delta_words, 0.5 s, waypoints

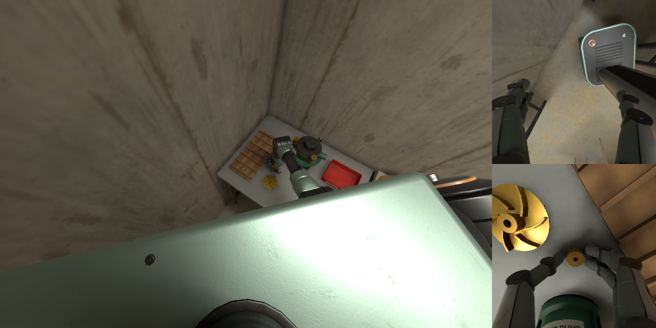R 161 850 394, 0 100 0, -36 0 93, 31, tips 0 -24 145, 12 24 146, -12 24 146. L -272 814 -107, 0 100 0, 100 0 -4, 126, tips 0 75 146, 12 -74 147, -12 -74 147. Base. Camera 867, 0 90 44, 100 0 0

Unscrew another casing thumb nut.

R up 11 tipaway 0 open 1t500499500i500500500m500500500 L right 0 tipaway 0t500500500i500500500m500500500 B500500500
